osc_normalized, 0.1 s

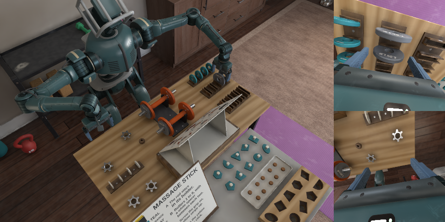R 389 -335 248, -2 0 -100, 0 -100 0, 110. L 448 497 94, 0 0 -100, 100 0 0, 108. Base. Camera 1085 -508 1216, -46 39 -79, 67 74 -3

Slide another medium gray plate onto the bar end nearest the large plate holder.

[0.000, 0.000, 0.000, 0.000, 0.000, 0.000, -1.00, -0.001, 0.012, -0.075, 0.000, 0.000, 0.000, -0.96, 0.000, 0.000, 0.000]
